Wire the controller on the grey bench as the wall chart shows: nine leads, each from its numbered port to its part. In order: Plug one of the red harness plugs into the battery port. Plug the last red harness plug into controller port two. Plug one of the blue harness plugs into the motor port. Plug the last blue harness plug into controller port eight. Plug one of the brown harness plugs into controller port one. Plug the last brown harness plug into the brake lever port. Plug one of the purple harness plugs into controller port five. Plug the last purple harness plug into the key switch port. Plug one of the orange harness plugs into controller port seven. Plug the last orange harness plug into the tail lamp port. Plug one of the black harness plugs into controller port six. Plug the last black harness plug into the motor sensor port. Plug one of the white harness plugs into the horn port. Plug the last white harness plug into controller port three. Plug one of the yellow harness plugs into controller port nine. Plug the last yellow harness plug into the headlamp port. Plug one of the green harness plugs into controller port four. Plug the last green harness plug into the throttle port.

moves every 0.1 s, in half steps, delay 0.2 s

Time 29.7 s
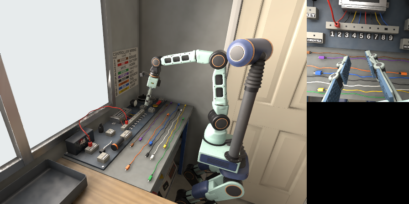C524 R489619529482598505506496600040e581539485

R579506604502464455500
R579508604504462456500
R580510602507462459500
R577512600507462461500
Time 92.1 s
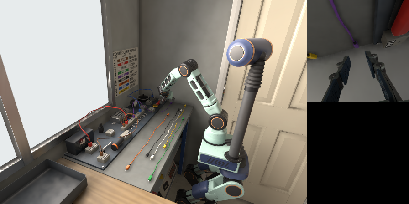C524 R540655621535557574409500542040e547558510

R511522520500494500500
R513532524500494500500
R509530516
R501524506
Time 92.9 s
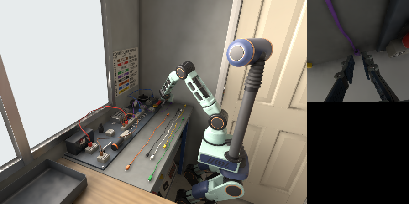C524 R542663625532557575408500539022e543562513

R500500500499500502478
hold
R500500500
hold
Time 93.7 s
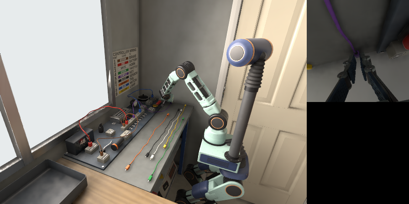C524 R542663625532558575408500539012e543562513

R496476492
R491450482501504503500
R481426465499512509500
R470414452495518514500
R457408436494524520500
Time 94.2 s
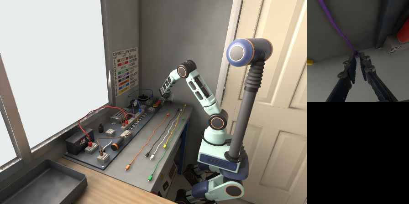C524 R540658623532558575408499540012e546558511

R450410424493528524500
R442422416491526528500
R438434411488524528500
R437444405488526528500
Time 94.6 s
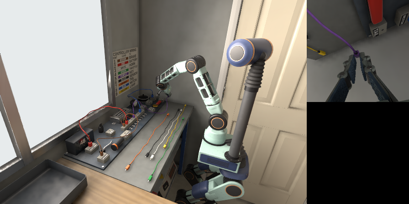C524 R532638610534565568417487554012e556550503

R432452402488524531500
R433460400487522532500
R433466397486522534500
R432472399484522533500
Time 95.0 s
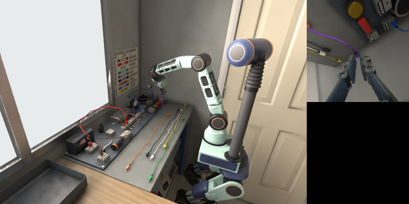C524 R518626590529577557432475569012e562546497

R433478400483520535500
R433482400485518536500
R434486398485520536500
R434492398483520535500
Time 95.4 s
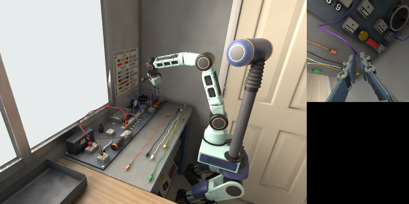C524 R503619568516588545451468581012e567543492

R435494397483518535500
R438496401485518536500
R436496399485518536500
R436496399484518533500
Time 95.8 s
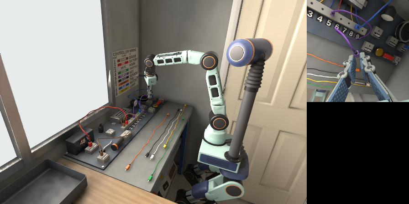C524 R488617546497594534473467590012e571541488

R437498398484520533500
R437500398484520533500
R437500398484520533500
R434504398486522531500
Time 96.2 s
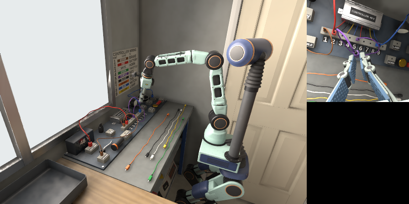C524 R474616524477594526495472596012e575540485

R432510402485522529500
R424524406485524529500
R421542418486526527500
R417566440487524522500
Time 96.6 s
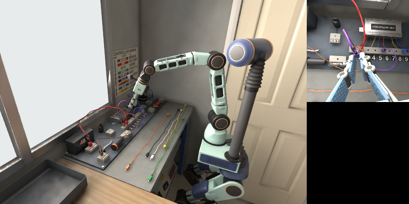C524 R459617502460589521516484597012e574540482

R419586463489520519500
R431594491493516514500
R445590508496510509500
R461570517498506506500
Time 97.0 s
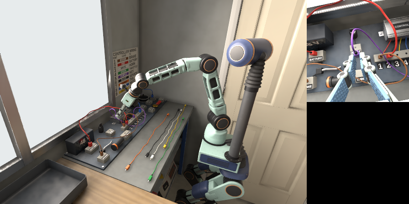C524 R442630488450584522535497594012e561545478

R476546513e468520490
R489524509e484510491
R497508505500500500500
hold
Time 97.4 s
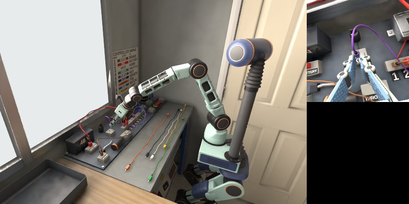C524 R433646490447582523540501592012e550551475

hold
R498510503
R491520506
R487522508
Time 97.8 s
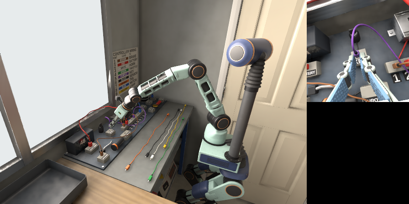C524 R432647490447582523540501592012e549551474

R488518506
R495514504499500502500
R500512500
hold
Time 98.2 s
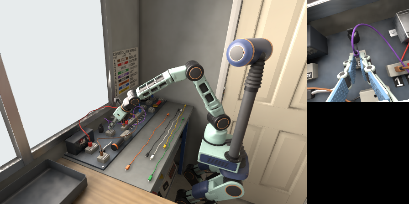C524 R430651491447581523540501592012e546553475

hold
R499514502
R499522502
R499526502
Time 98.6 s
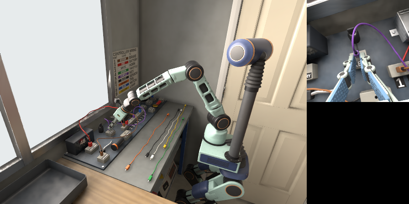C524 R430651491446581523540501592012e546553474

R499530502
hold
hold
R501510503
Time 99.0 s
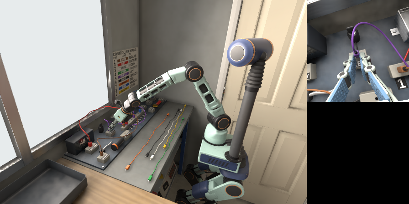C524 R430653491445580523540502592012e545554474

R501500503
R501496503
hold
hold
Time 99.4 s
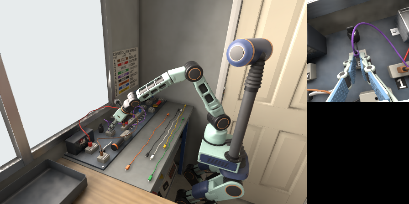C524 R430653491447581522540501592012e545554474

R502498501500500500510
hold
hold
hold
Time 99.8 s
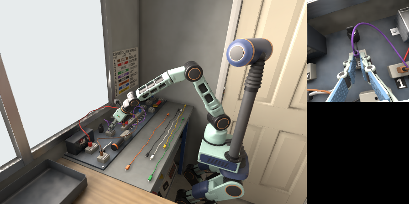C524 R430653492447582522540502592021e545553475

R505488496
R515468493
R530442489501498498500
R541422487499494494500
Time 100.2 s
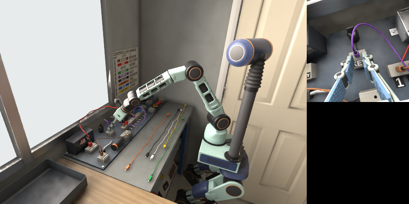C524 R431651491447582522540501592022e546553475

R555408494495488487518
R571404510493480475500
R584414529491470467500
R595432546490462459500
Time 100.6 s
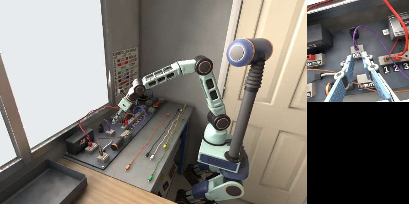C524 R441633490451585517534501594025e557546478

R598452563490458454500
R595472573493456454500
R593488579497456452500
R591496583501458452500
